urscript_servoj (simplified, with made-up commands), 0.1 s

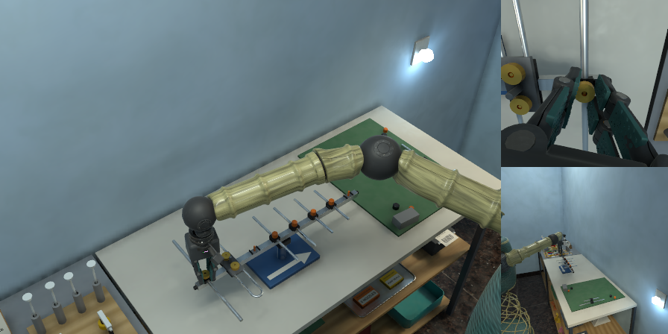R joints 103 -10 73 57 -69 -81 -89, 816 307 952, 0 0 -100, 48 88 0, 20. Torso joints 596. Base. Camera 51 966 2231, 50 -55 -67, -74 -67 0
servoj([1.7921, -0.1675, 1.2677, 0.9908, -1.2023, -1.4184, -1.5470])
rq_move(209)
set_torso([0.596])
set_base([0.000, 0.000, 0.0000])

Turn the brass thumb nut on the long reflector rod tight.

servoj([1.8093, -0.1741, 1.2356, 0.9869, -1.1642, -1.4030, -1.1213])
rq_move(222)
set_base([0.000, 0.000, -0.0001])
